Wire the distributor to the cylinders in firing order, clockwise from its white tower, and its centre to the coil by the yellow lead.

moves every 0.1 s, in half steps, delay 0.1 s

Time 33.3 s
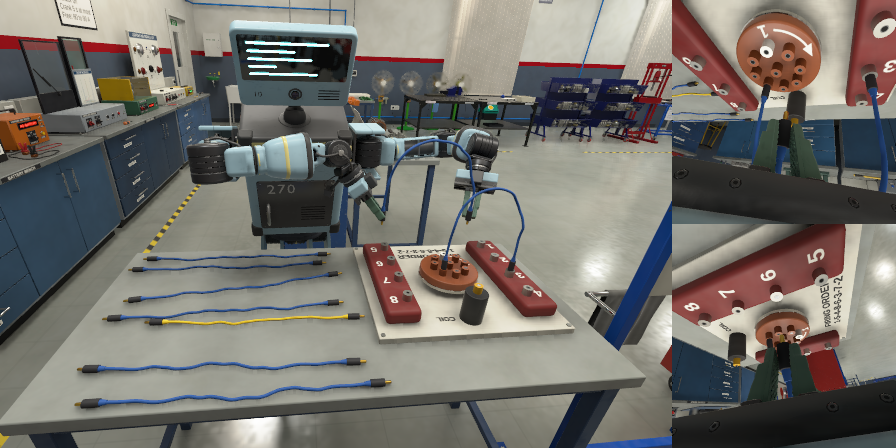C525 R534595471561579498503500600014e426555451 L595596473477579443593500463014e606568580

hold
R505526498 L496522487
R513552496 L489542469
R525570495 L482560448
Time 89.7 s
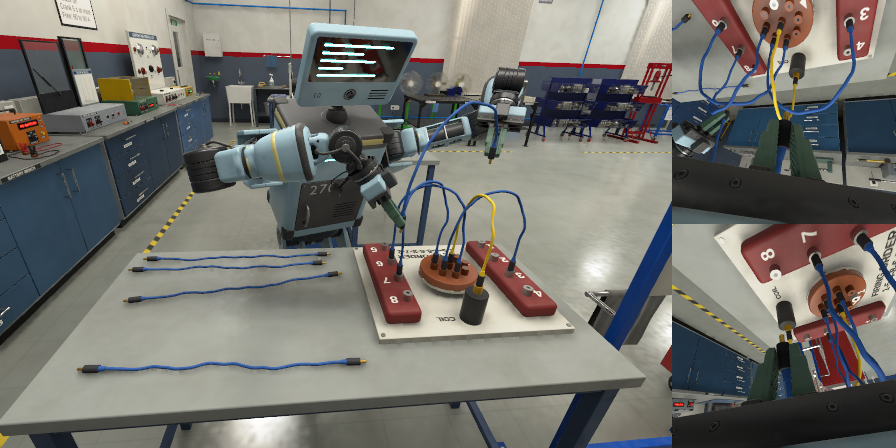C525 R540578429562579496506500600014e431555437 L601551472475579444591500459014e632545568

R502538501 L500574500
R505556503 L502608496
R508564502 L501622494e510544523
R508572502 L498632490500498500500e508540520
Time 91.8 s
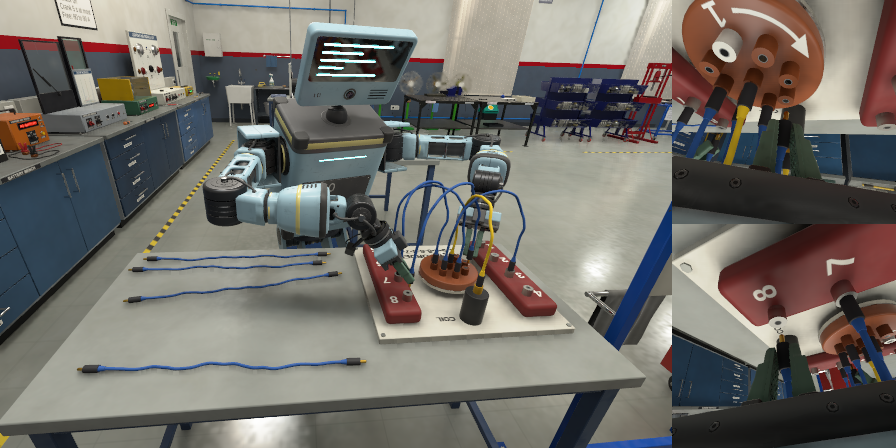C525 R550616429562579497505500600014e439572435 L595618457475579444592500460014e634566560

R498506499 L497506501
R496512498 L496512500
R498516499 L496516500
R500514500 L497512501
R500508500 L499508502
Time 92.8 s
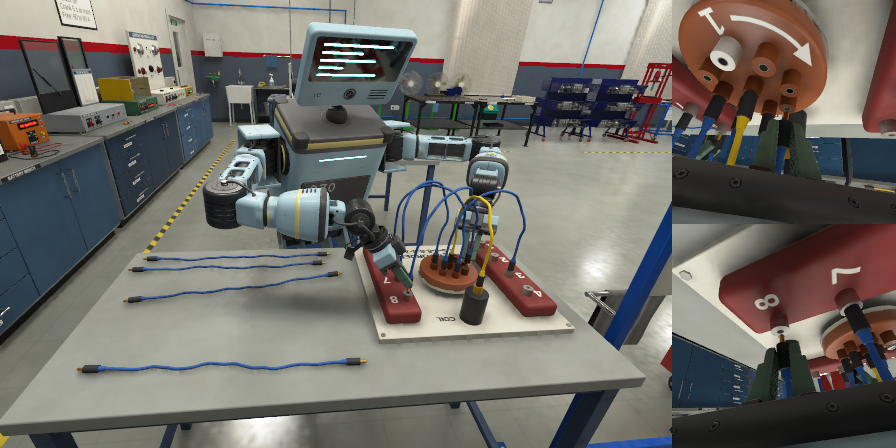C525 R550620428562579497505500600014e438574435 L594621457475579444592500460014e634567560

R500510500 L500510500
R500512500 L500512500
R500518500 L500518500
R500526500501500503500 L500526500503500499500
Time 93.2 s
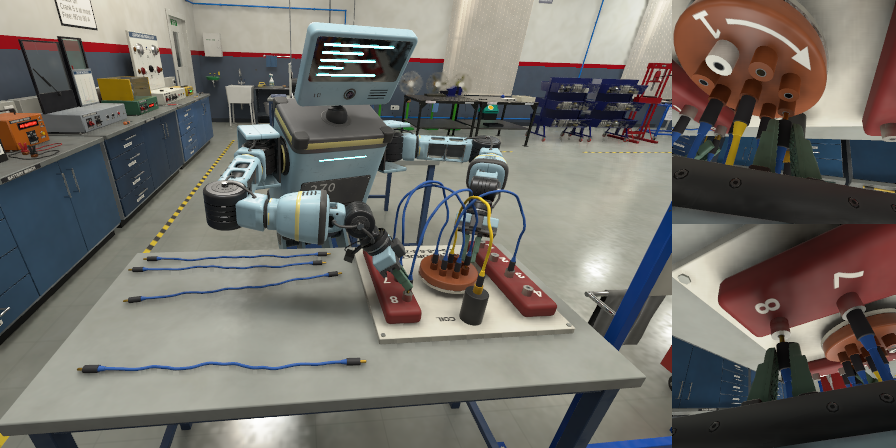C525 R550621428562579496505500600014e438575435 L594622457475579443591500460014e634568560

R500536500 L501536498
R502536501502500505500 L501532498505500498500
R500532500 L501526498
hold
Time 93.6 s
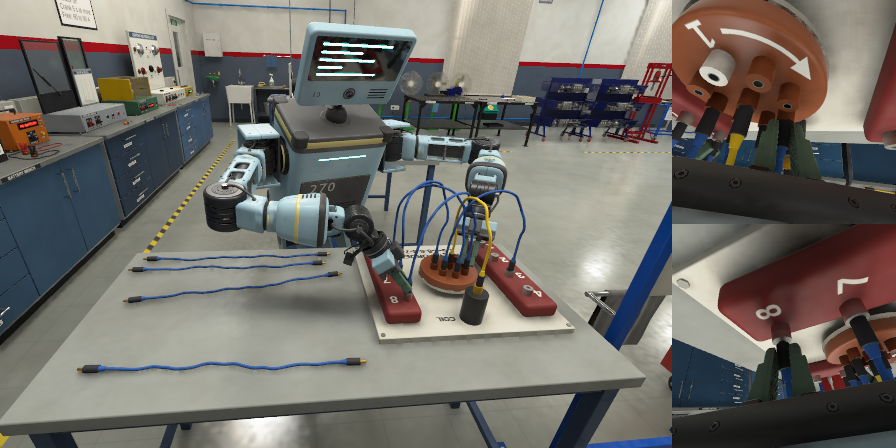C525 R550623428562578496506501600014e438576435 L594625457475579443592500460014e634569559

L501524498
hold
R502522501 L501522498
R502516501 L501516498504500500500
R502508501503500504500e503492499 L500508500
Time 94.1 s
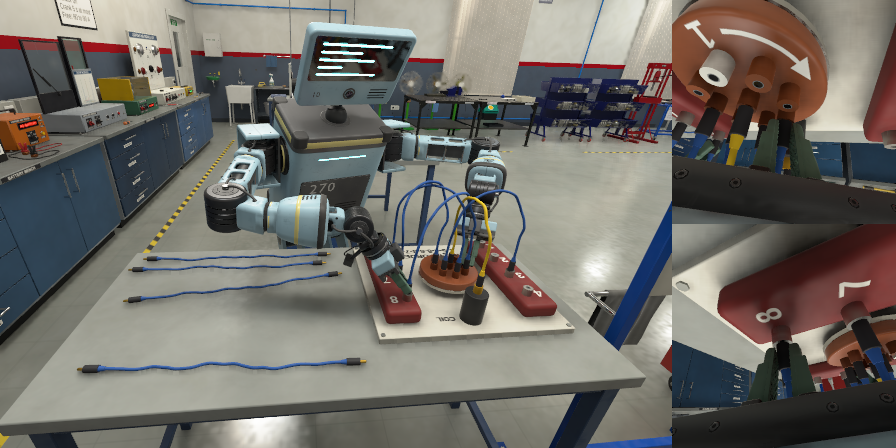C525 R550624428562578496506501600014e438577435 L594625457476579443592499460014e634569559

R501502498502500501500 L500502500502500501500
R501496498 L500498500
R501494498 L500496500
hold
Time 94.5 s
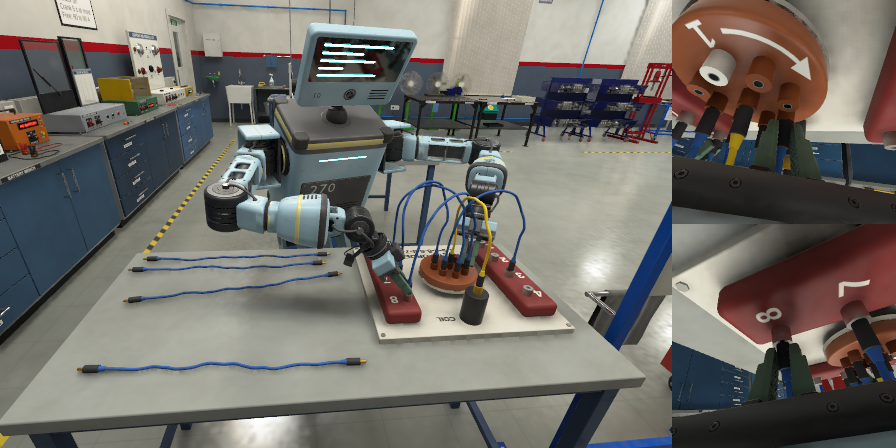C525 R550624428561579497505500600014e438576435 L594625457475579444592500460014e634570560

hold
R500496500499500497510 L500498500500500500510
hold
R500502500500500500500
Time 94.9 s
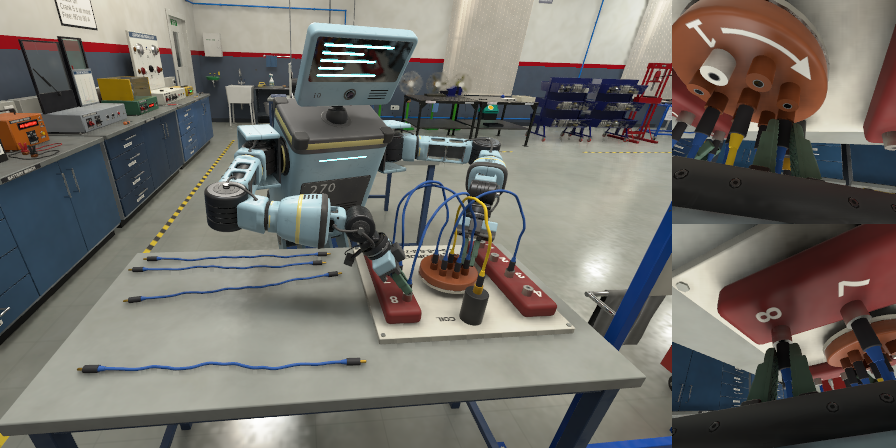C525 R550624428562579497505500600021e439576435 L594625457475579444592500460017e634569559

R500506500
hold
R497500501 L501500503
R493490501 L504486513
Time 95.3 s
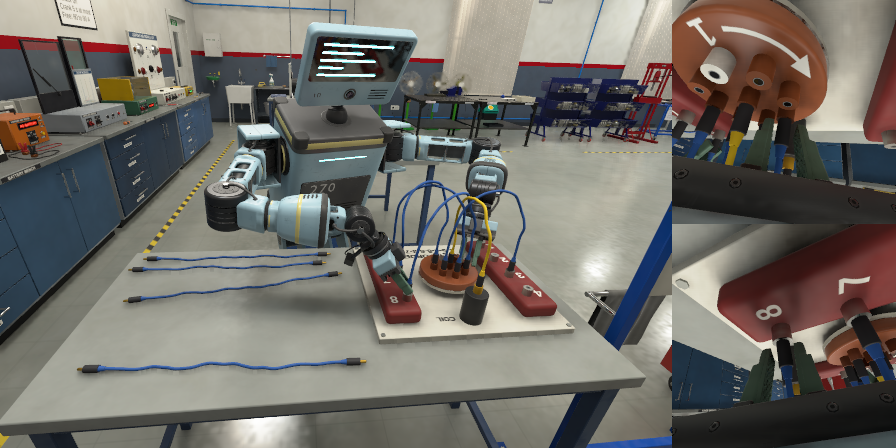C525 R550624428562579497505500600024e439576435 L594625457475579444592500460024e634569560

R487478500 L510468523
R481464502 L516444535
R476456503 L518426543
R474452502 L518404543
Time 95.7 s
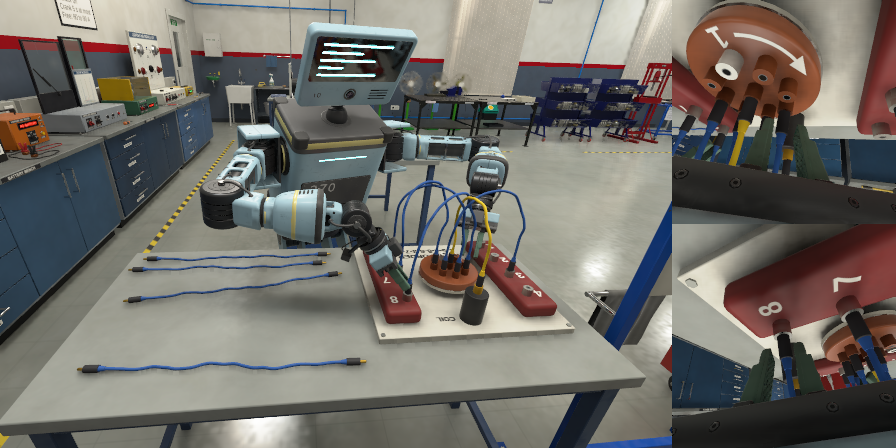C525 R547619428562579497505500600024e436574435 L596618462475579444592500460024e635567565

R479456502 L516390540500500500500e499466540
R484460501e484476501 L513382531e498462530
R487466500 L510382523e498466517
R492466498 L508378515e494464499
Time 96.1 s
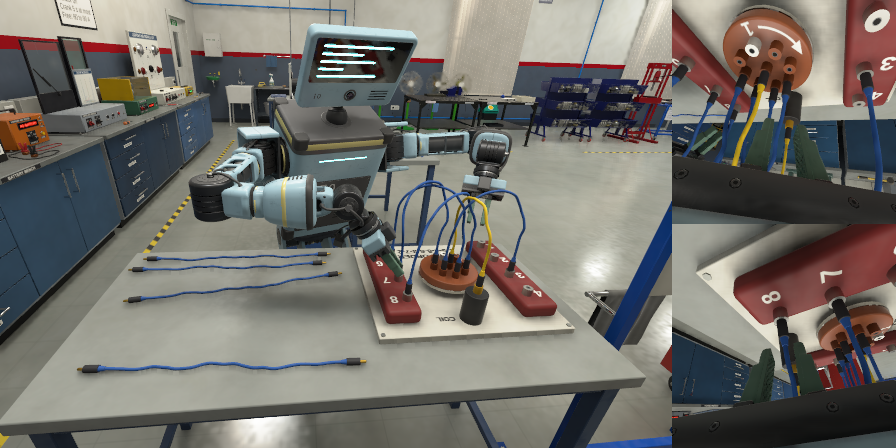C525 R542610429562579497505500600024e431569435 L600596470475579444592500460024e635561575

R493476501 L505380512e495464493
R496476500 L503380508e492458485
R496478500 L502384505
R498484499 L500400504
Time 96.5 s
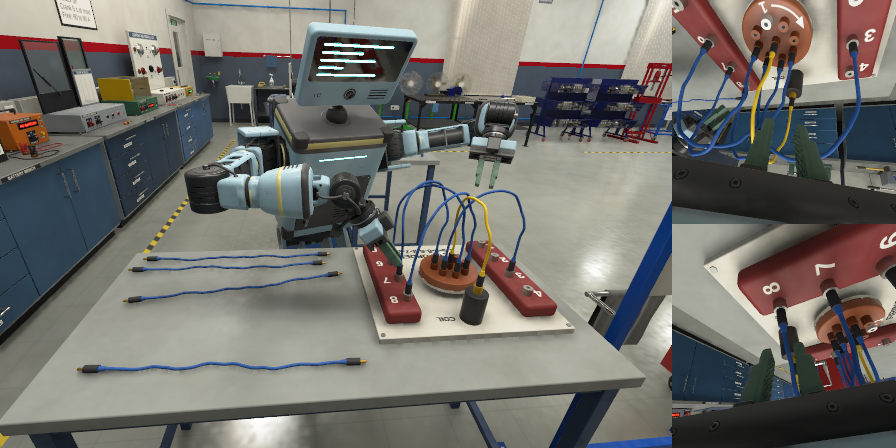C525 R541603429562579497505500600024e429566435 L601569473476579444592500460024e634553574

R501484498 L499420502499502502500
L500456500
L501486498500500500500
hold
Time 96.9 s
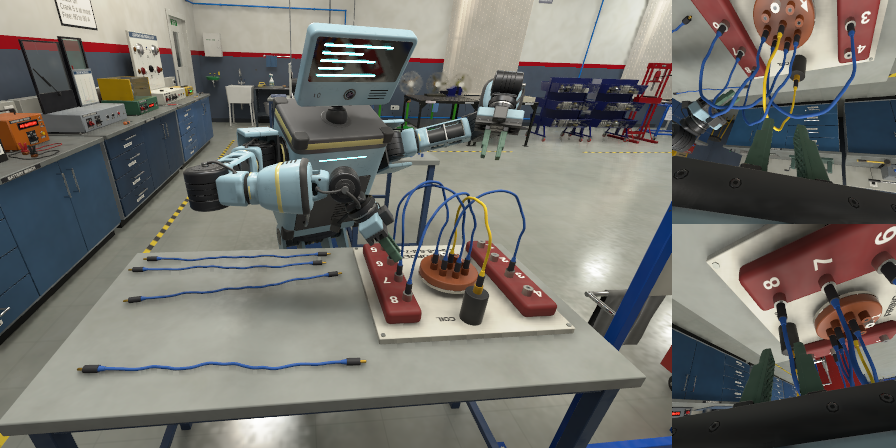C525 R540600429562579497505500600024e429564435 L601553473475579444591500460024e632547570

hold
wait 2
L500502500
L500504500
hold
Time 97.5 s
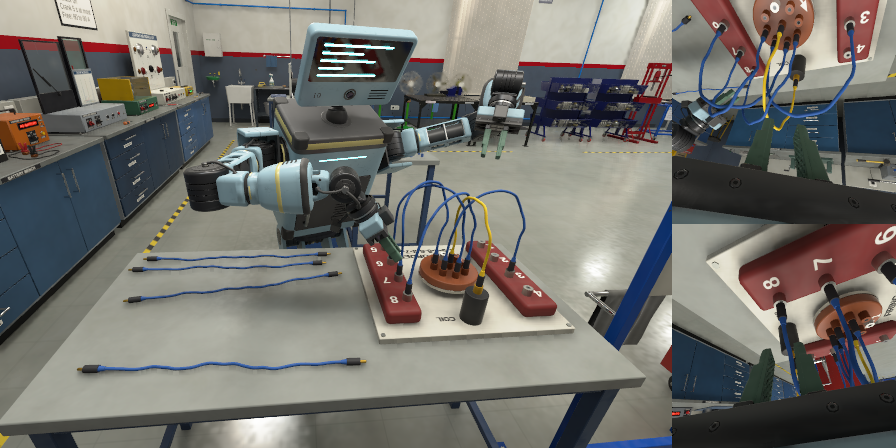C525 R541600429562579497505500600024e429565435 L601553473475579444592500460024e632547570

hold
hold
B501498496
B503495486
R498500499 B505491472
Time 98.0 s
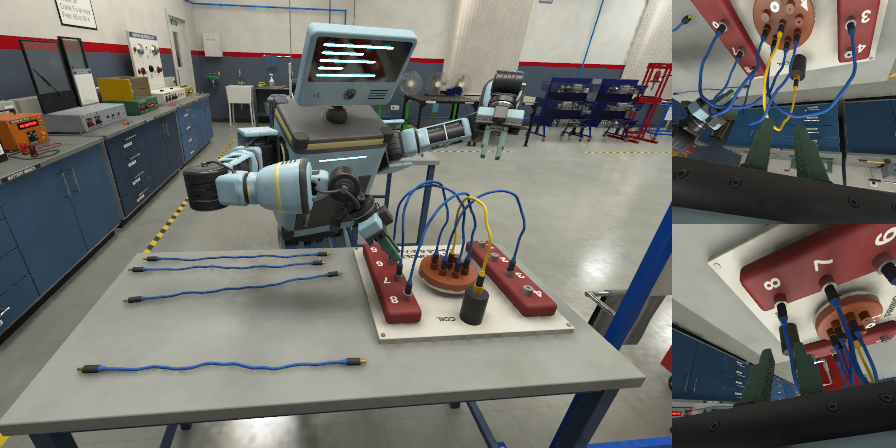C525 R539600428561579496506500600024e429565435 L600553472475579444591500459024e632547569

B507486458
B509482446
B511478436
B512476429
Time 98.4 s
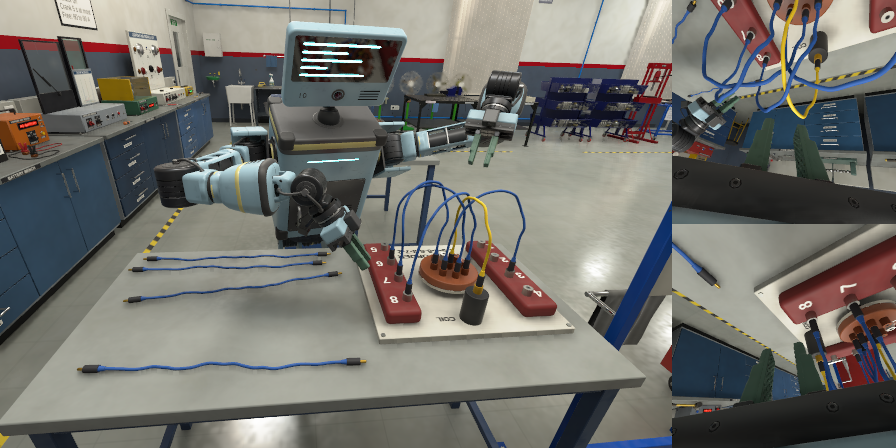C525 R517600417560579488519500598024e411565438 L583553452467579448585500447024e629547548

B512476427
B512476427
B511477431
B510479438
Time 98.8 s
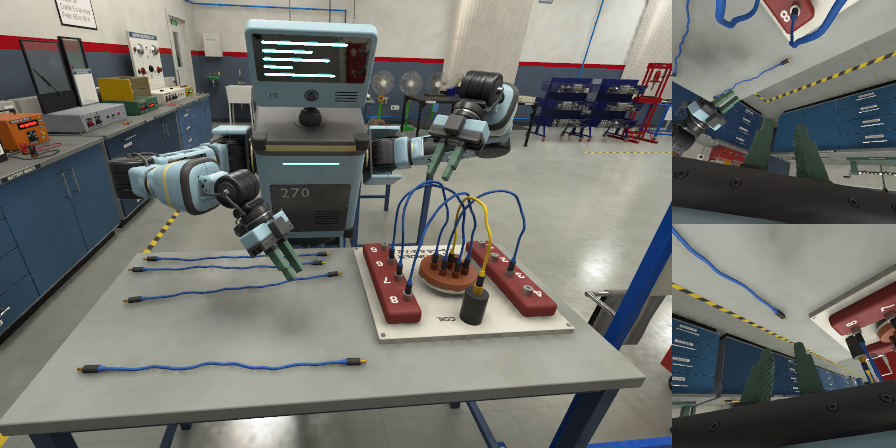C525 R478600405556579475540500592024e380565449 L550553425457579456571500430024e616547509

B509483448
B507487459
B504491474
B502496489
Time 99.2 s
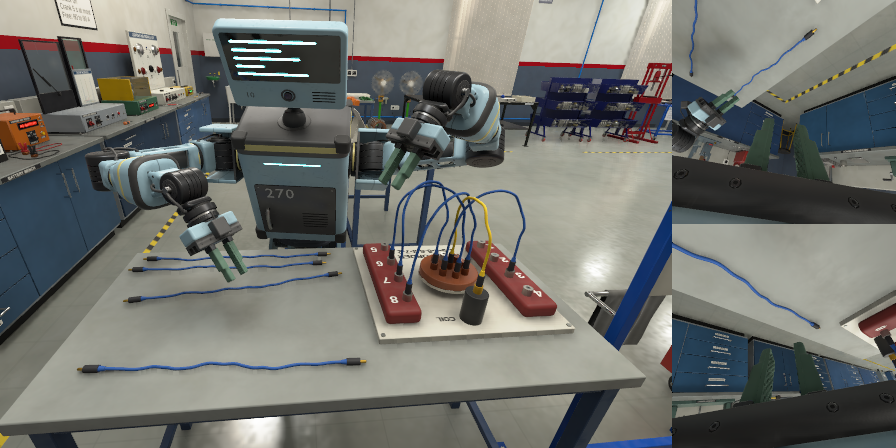C525 R452600402553579468552500585024e358565462 L527553412451579463561500421024e601547482

hold
hold
hold
hold
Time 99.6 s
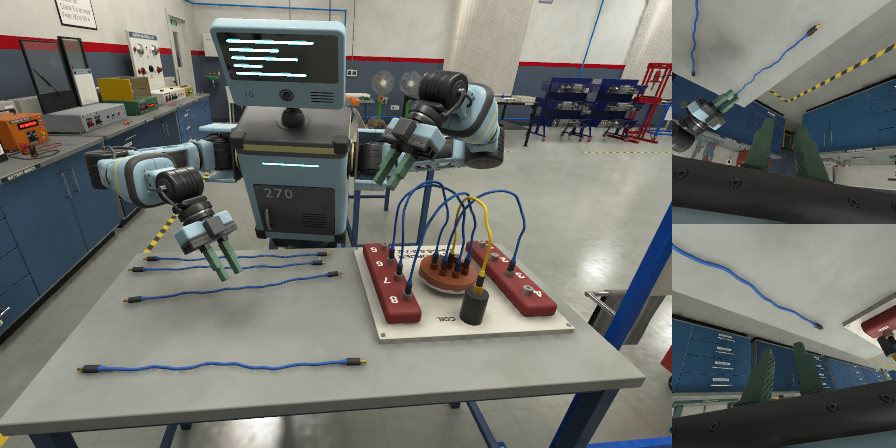C525 R449600402552579467554500584024e356565463 L524553411451579463560500420024e599547479

hold
R472504492503496515516 L496508491506504485516
R440510480509490531500 L491518482511510470500
R408518468513486545500 L482534470516514456500
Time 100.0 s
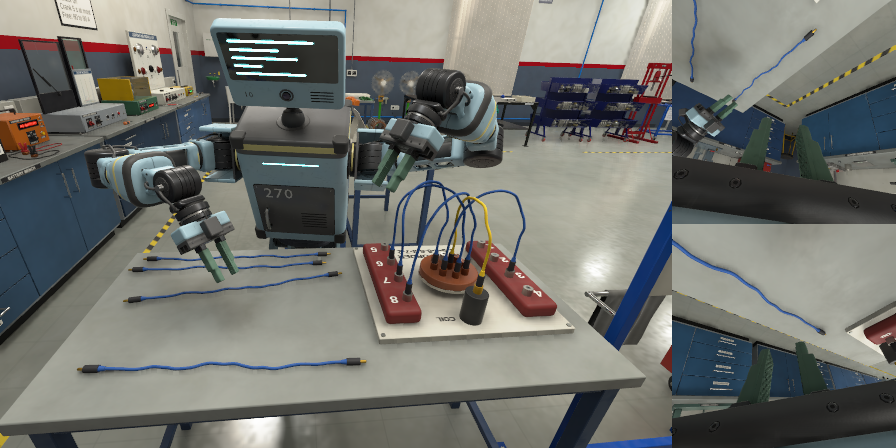C525 R446601401546583469552503585035e356564463 L524554410456583466558498419037e597546478

R387526462515482553500 L478550464519516449500
R376530461515482557500e528472485 L478564459521516446500
R373534459514482559500e533476483 L478574459520516443500e403474434
R371536458514482559500e538486479 L480586460520516443500e400486437
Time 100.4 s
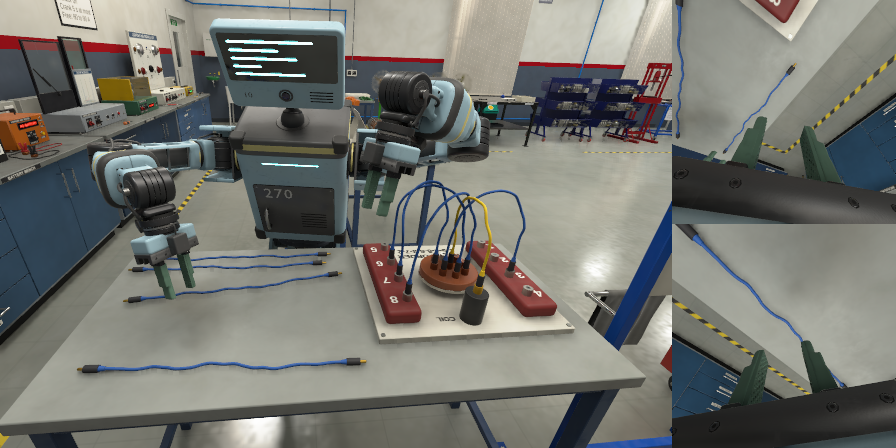C525 R425606394519596481540510591040e361559461 L520563403482597481547492412040e581539463

R371540458516480560500e543496477 L480594460520516445500e396500440
R376548461515480562500e547506475 L482610461520516443500
R389546463514482561500e551512475 L484612465520518445500
R404546468514482559500 L488620471519518447500e388534456
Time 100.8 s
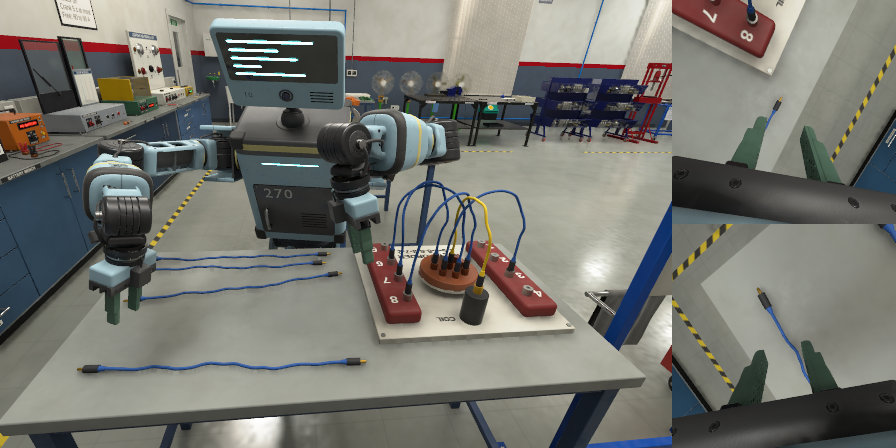C525 R395615384474596493518513597040e369558456 L516586394528596498530489405040e559539450

R419546474514482557500 L494618477518516448500
R439548482513482554500 L499620484517514450500
R458546485512482551500 L501620489517514455500e406582476
R475544492510484546500 L503618495515514458500e413586486
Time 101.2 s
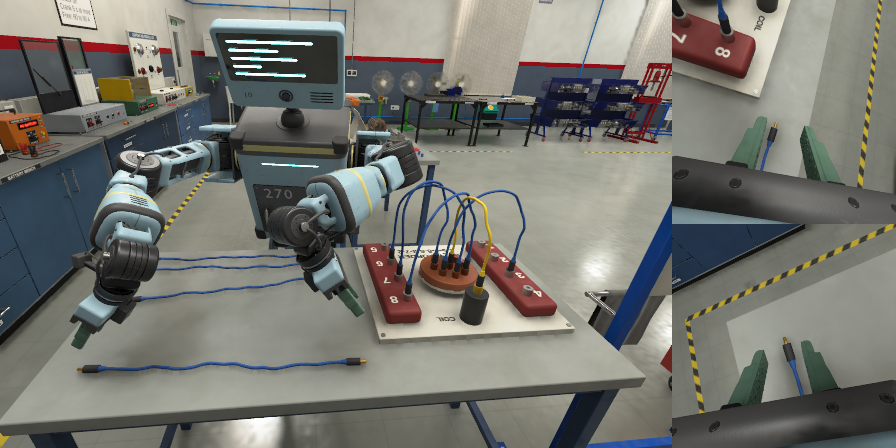C525 R380625379439579496502506600040e381564451 L515611389562579505515494401040e536551441

R488542496508486540500 L505608498513512462500e422586498
R496536500506490528500 L504590502508508475500e448580500
R498528499 L502568501503504490500e476560503
R498514499 L502536501e493532501
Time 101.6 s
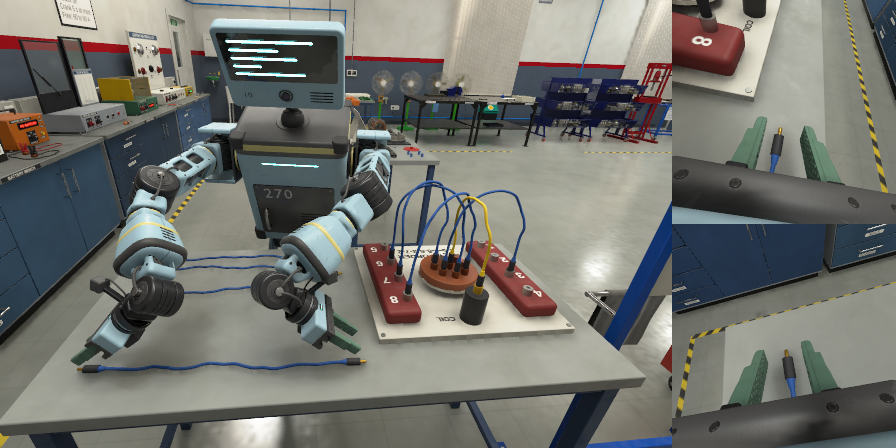C525 R377633378422563495493500600040e391573448 L515631389578562506508500400040e520569440

R502506501499500502500 L500512500e500510500
L500504500500500500500e500502500
hold
L500498500
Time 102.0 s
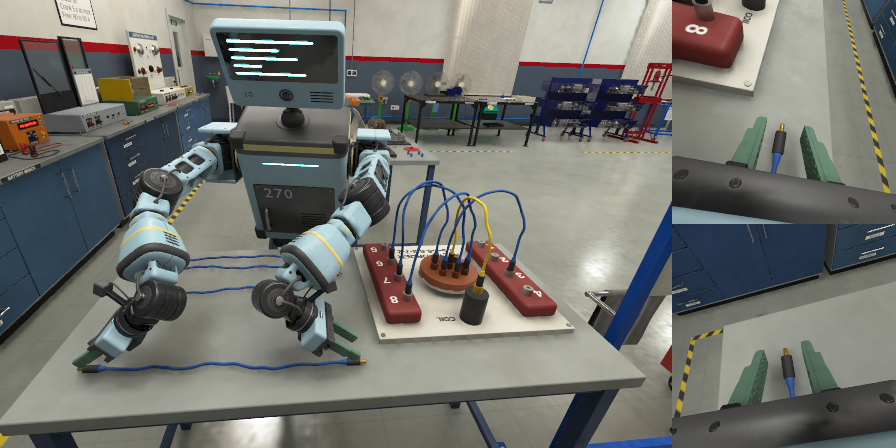C525 R377635379421561494493500600040e392575448 L515636389579561506507500400040e518573440

hold
hold
L502500501
R502502501 L502498501
hold
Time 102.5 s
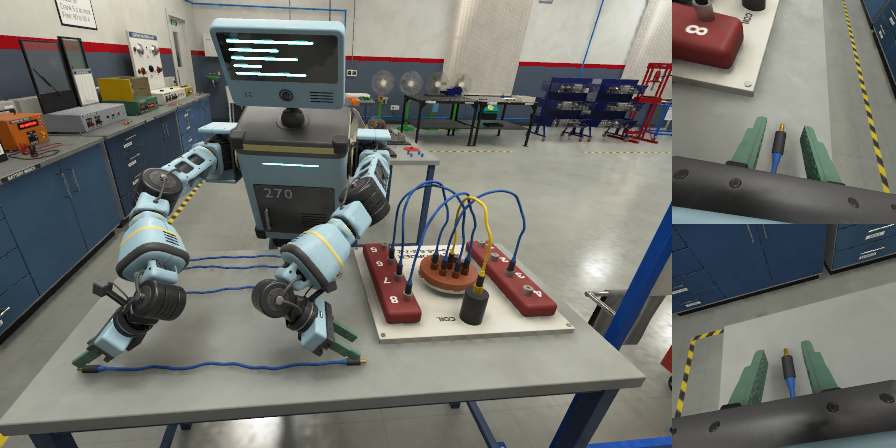C525 R377635378421561494493500600040e392574448 L516635389579562506507500400040e519573440

hold
hold
R499512497500500500486 L500516500500502500486
R500526496 L500530500
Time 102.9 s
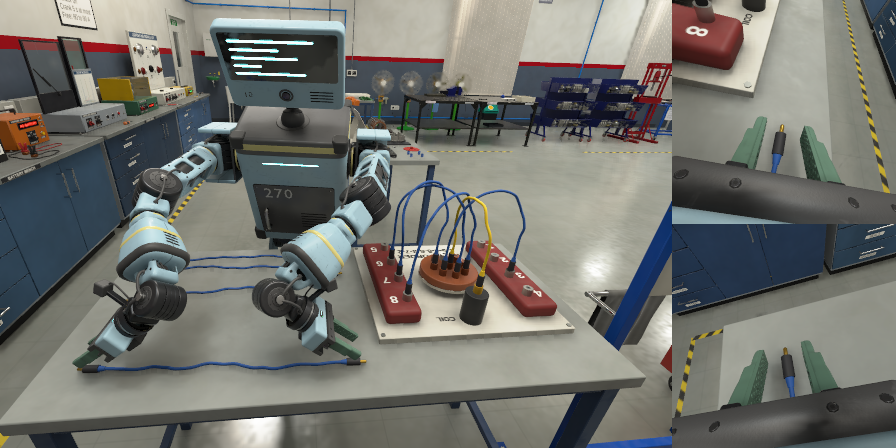C525 R377635379421561494493500600040e392574448 L516635389579562506507500400040e519573440

R499534497 L501536498500502500500
R499532497 L501534498
R500528500 L500530500
R502522501 L500524500
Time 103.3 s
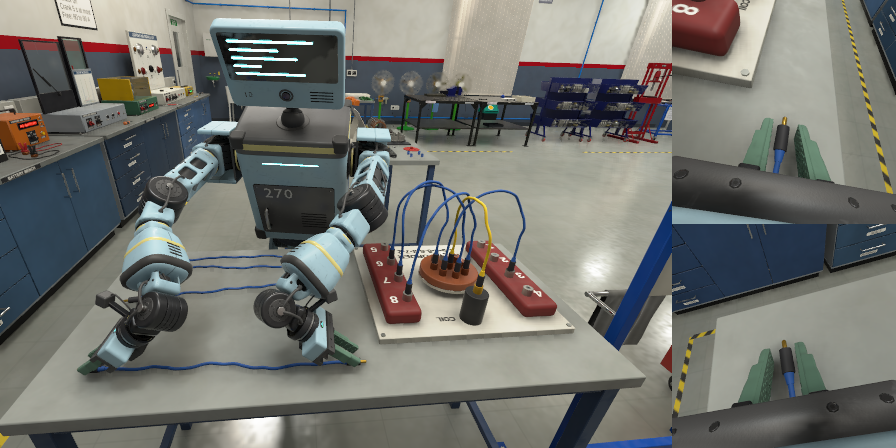C525 R377642378421561494493500600026e394580448 L516643389579562505506500400026e518577441

R500514500 L500514500
L500506500
R500502500
hold
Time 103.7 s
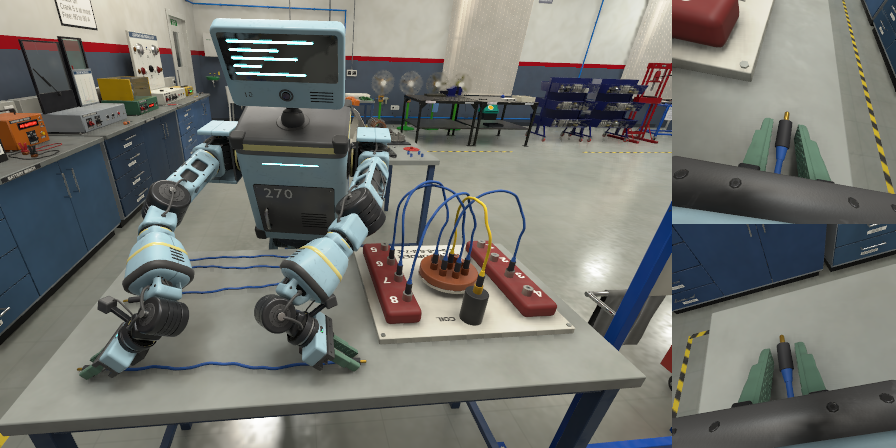C525 R377645378421561494493500600026e396582448 L516645389579562505506500400026e517580441

R500500500500500500474 L500500500500500500474
hold
hold
hold
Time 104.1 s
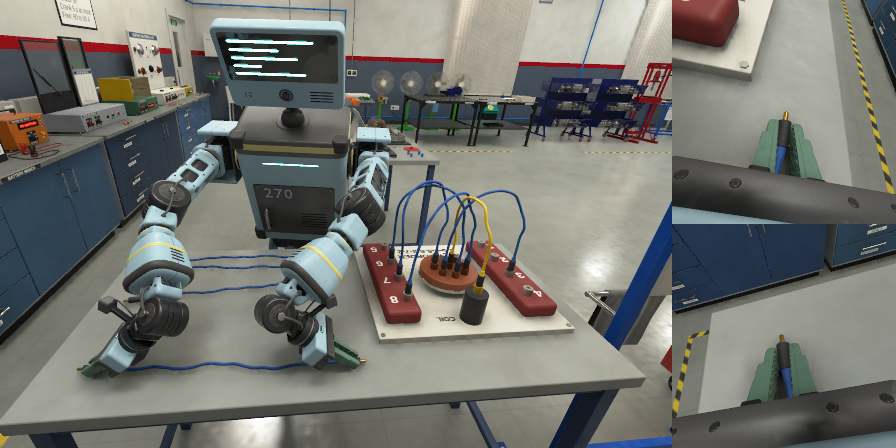C525 R377645378421561494493500600014e396582448 L516645389579562505506500400014e517580441

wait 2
R500476500 L500476500
R500446500497504496500 L500448500498500504500
R503416499490512484500e464430500 L496416498494496515500e546422490
R506400501484518474500e454418506 L496400500492494528500e562406494
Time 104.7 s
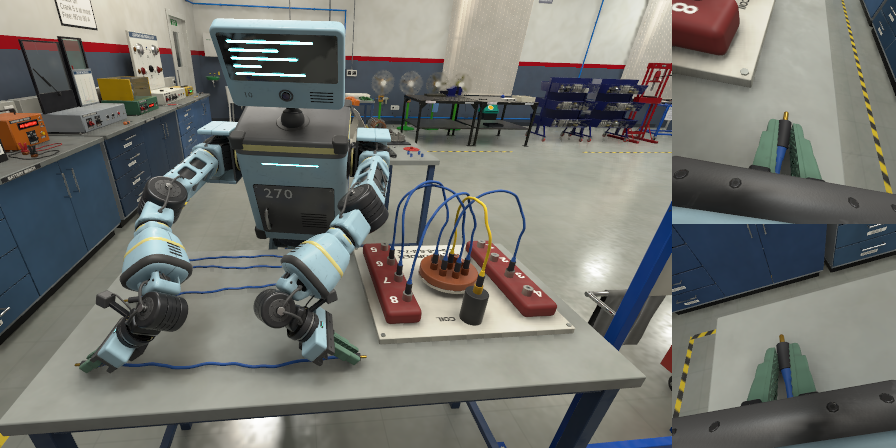C525 R377641378421562494493501600014e393578448 L516642388578562504506500400014e519576440

R516384504479524467500e452414511 L495384497491492536500e576404501
R530380507476528463500e458420516 L498380495490490542500e580414507
R552384509475528462500e469430516 L503384490490490542500e575424516
R567386510475528462500e480434517 L506386488488490541500e568434521
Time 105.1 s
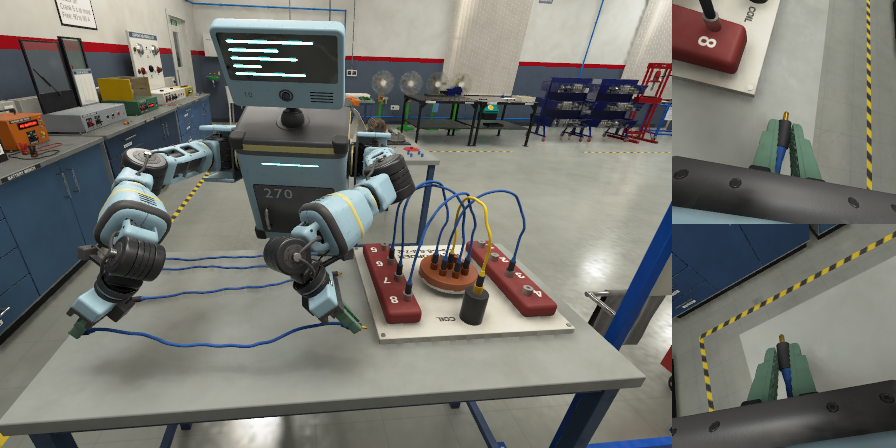C525 R381616379437578496512515598014e384561450 L515617388560580503512495401014e534556440

R580398514476526463500e491446513 L509398487489490539500e564450520
R589402515478526464500e501448512 L511404483489490539500e557460520
R600410516477526466500 L515412481489490539500e546466519
R606414517477524466500 L517416480490492537500
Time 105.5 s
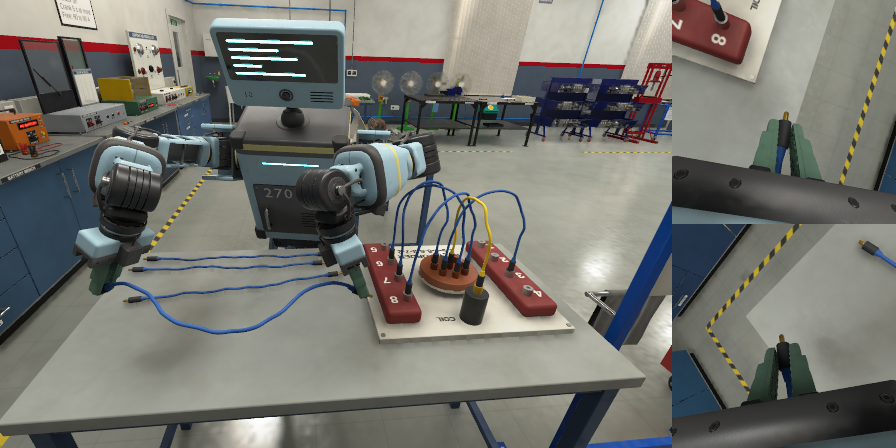C525 R395595381456590491533525591014e381548454 L516597386537593500520491402014e548545445

R610424518479524467500 L520422479491492536500
R612426518479524467500 L518426478489492535500
R619432519479524467500e526466507 L518432478489492535500
R621434519477524466500 L521436477491492536500
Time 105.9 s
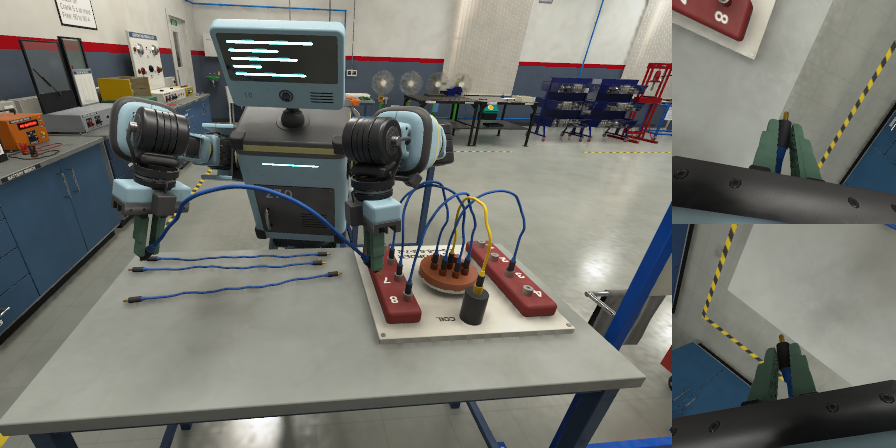C525 R421576386480596481558527577014e384540455 L520577381508599493530491405014e556540449

R624440521477522466500 L524440476490492537500
R625446520479522467500 L522448475489492535500
R626448518477524466500e541474503 L522450475489490535500
R627450520477526466500e541472508 L522452475490490537500
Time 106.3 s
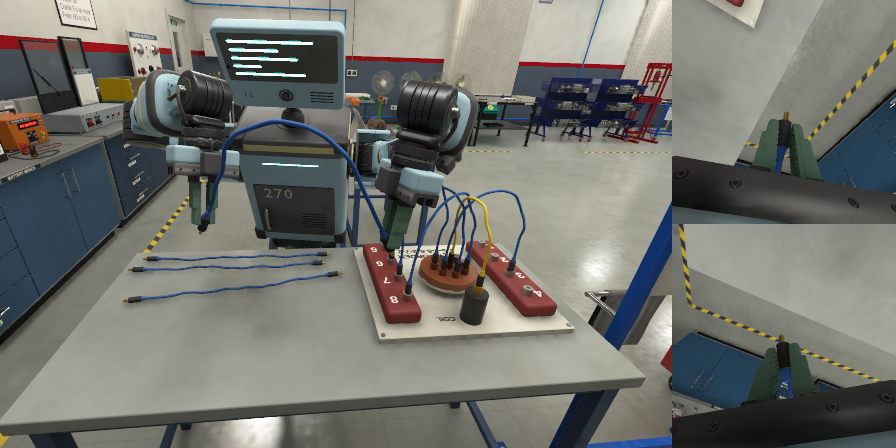C525 R447562391500595468576521561014e391535456 L525564376482597485538493408014e561539451

R626456522475526465500e542478506 L524458476489490539500
R622462520476524463500e541486503 L521464477489490539500
R603476515479522467500e537488503 L520476479489492535500
R582482511482518473500 L514482482490494528500
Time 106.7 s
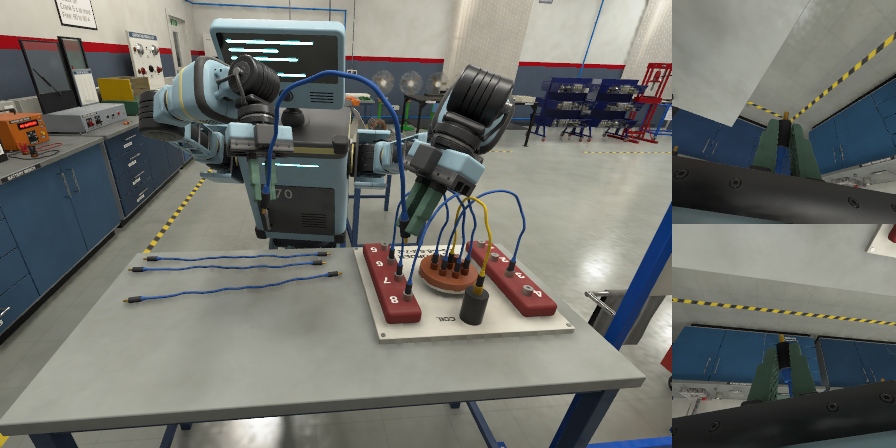C525 R474553396515586451590509542014e400530457 L529555371457587475546498411014e566541453

R544494507490510484500 L507494490494496515500
R514498503497504494500 L502498496499498506500
hold
hold
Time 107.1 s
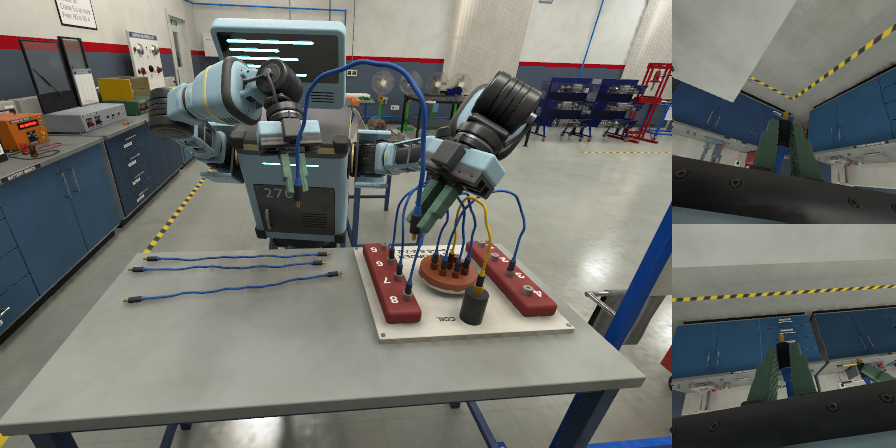C525 R486551397521579442594500534014e405529458 L531553368446579470549500413014e570543454

hold
hold
hold
hold
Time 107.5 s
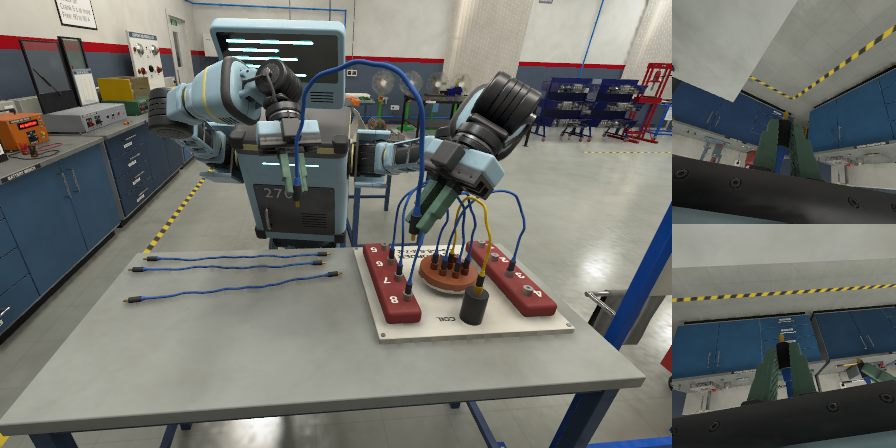C525 R485551397521579442594500534014e405529458 L531553368446579470549500413014e570543454

hold
hold
hold
hold
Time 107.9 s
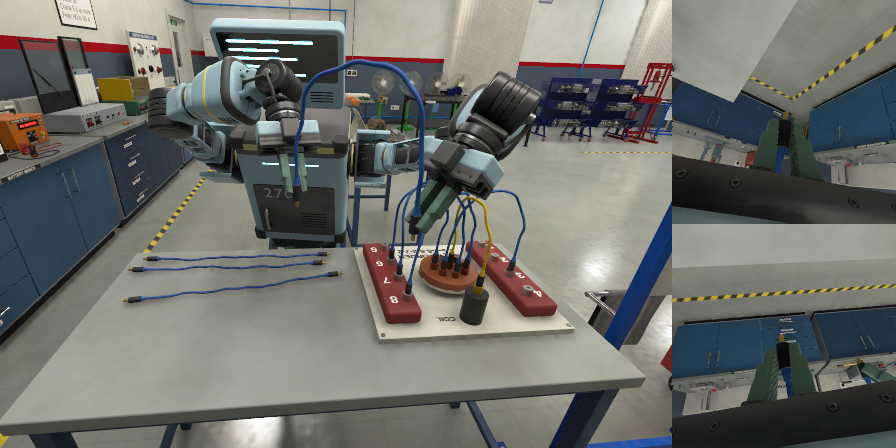C525 R485551397521579442594500534014e405529458 L531553368446579470549500413014e570543454

B499502500
B497504500
B494507500
B491511499
B489514499
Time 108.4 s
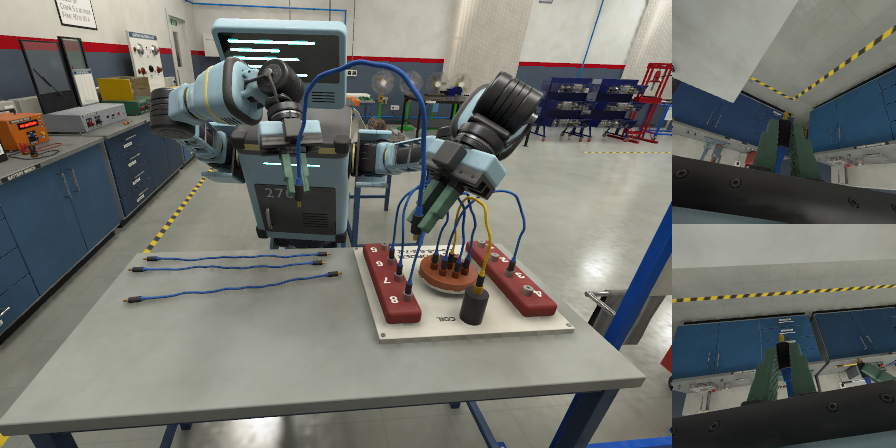C525 R487551398521579442594500534014e406529459 L533553369446579470549500413014e572543455

B487516499
B485519499
B483522498
B482524498
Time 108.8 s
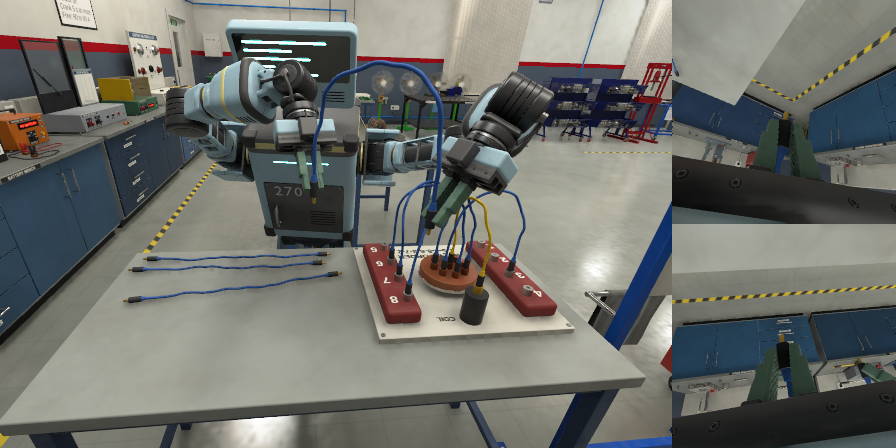C525 R493551403521579442594500533014e413529464 L539553374446579470548500412014e579543460

B480526498
B477529498
B476531498
L501498503 B474533498
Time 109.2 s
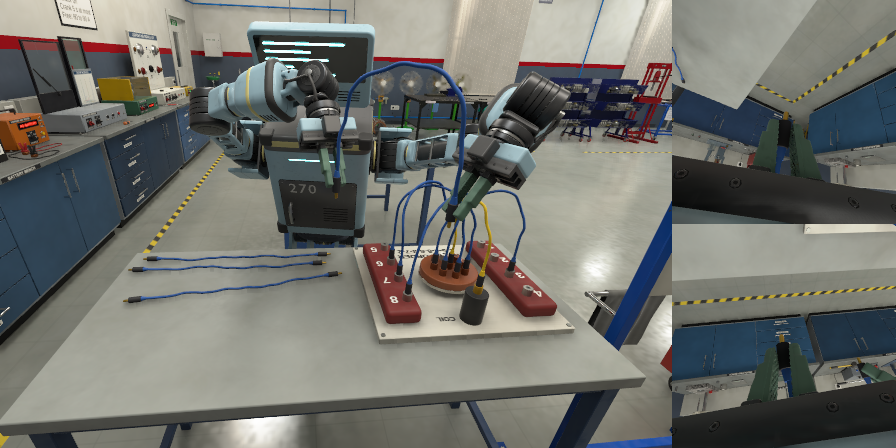C525 R504551411520579442595500533014e424529472 L550553382446579471548500412014e590543467

B473534498
B472536497
B471537497
B470538497
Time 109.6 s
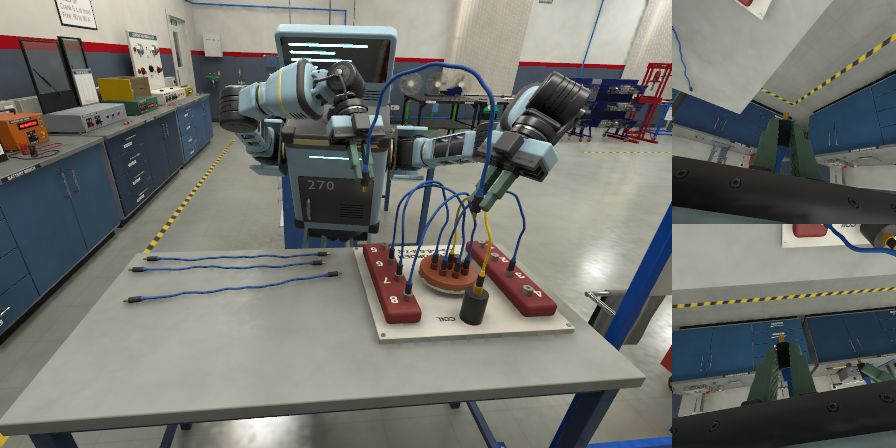C525 R519551422520579442595500532014e439529483 L564553392446579471547500412014e605543477

B470539497
B469540497
B469540497
B469540497
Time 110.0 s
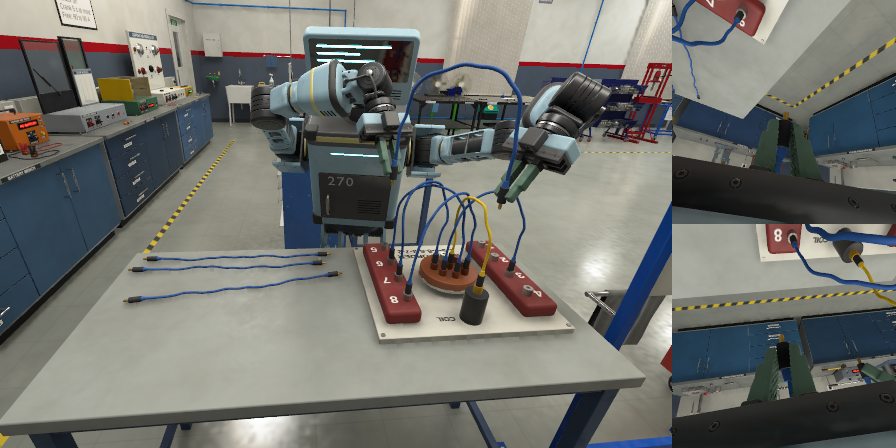C525 R533551432519579442595500531014e456529495 L578553402445579472546500411014e622543487

B469540498
B469540498
B469539497
B470538497
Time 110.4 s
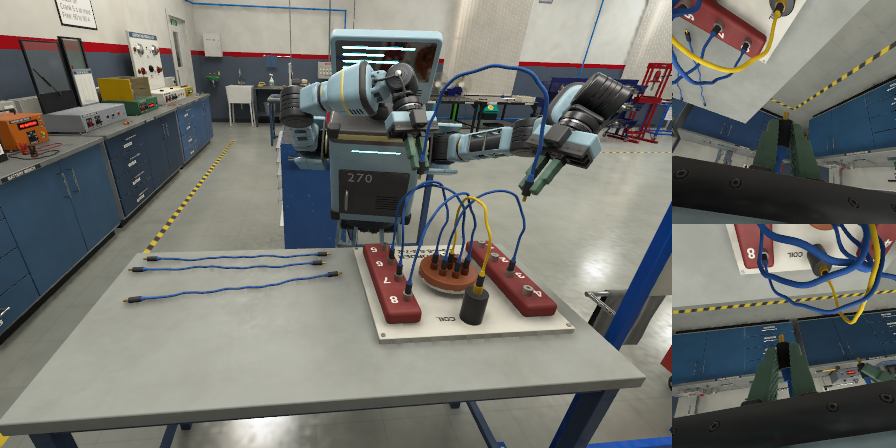C525 R553551445519579442595500530014e474529508 L598553414445579472546500411014e640543499

B471537497
B472536497
B473534498
B475532498
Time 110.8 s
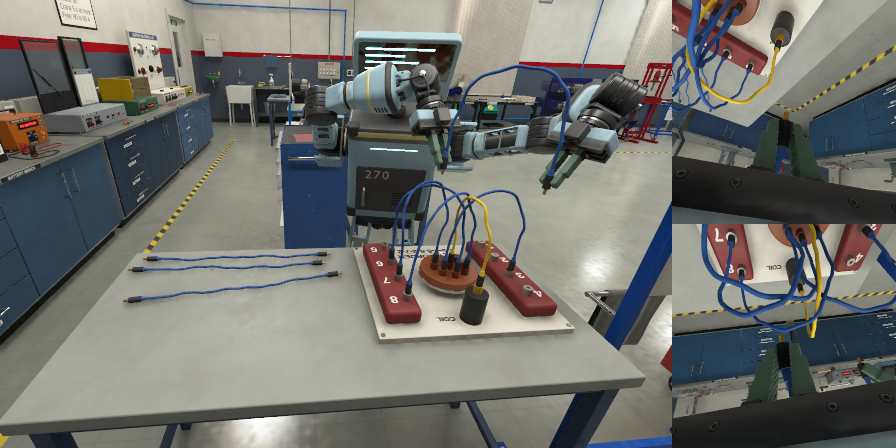C525 R569551456518579441596500530014e491529520 L613553425445579473545500411014e656543509

B476531498
B478529498
B480526498
B481524498
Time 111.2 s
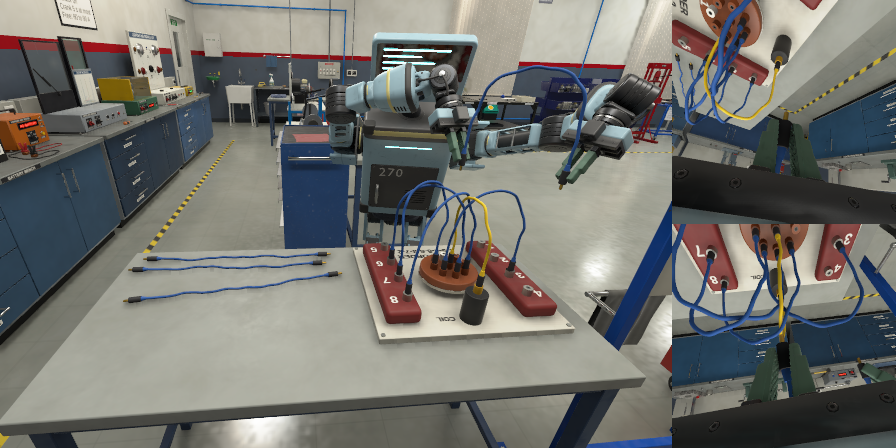C525 R582551465518579441596500529014e505529529 L627553434445579473544500410014e670543517

B483521498
B485518499
B488516499
B490513499
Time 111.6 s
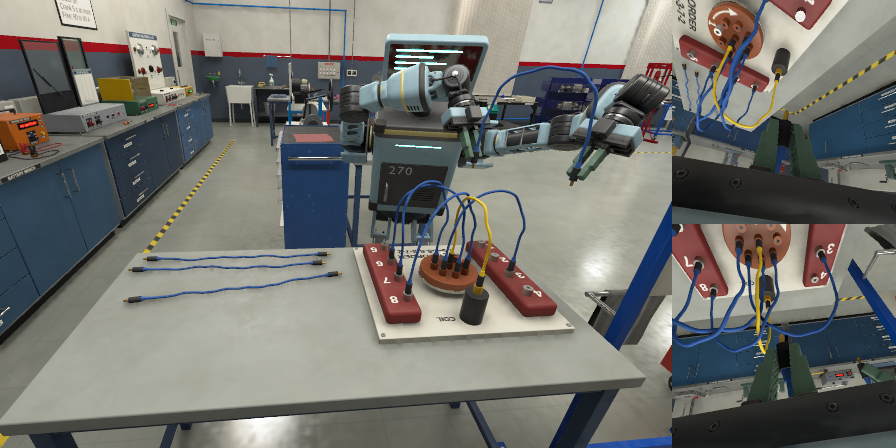C525 R591551471517579441596500528014e514529536 L635553439444579473544500410014e680543523

B492510499
B494507500
B497504500
hold
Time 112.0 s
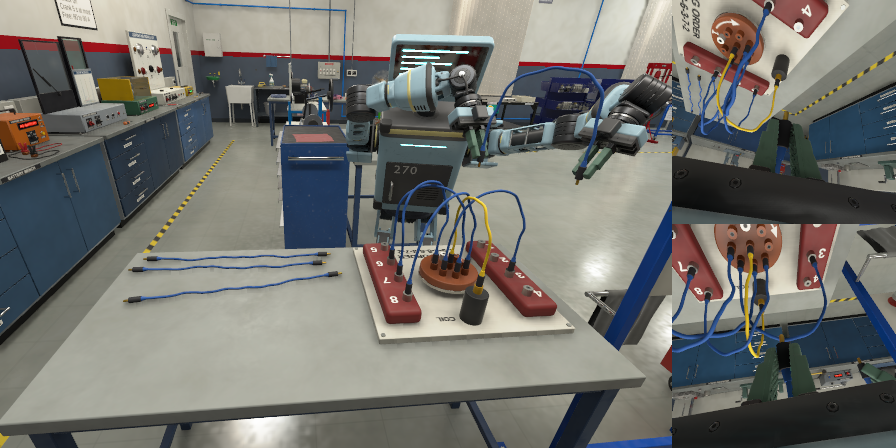C525 R597551474517579441596500528014e519529539 L641553443444579473544500410014e685543526

hold
hold
hold
hold
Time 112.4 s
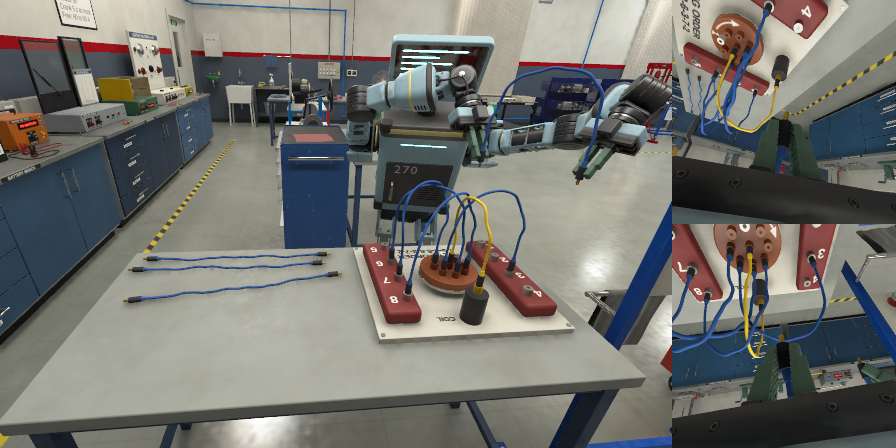C525 R597551474517579441596500528014e520529539 L641553443445579473544500410014e685543526

hold
hold
hold
R500534500 L500534500
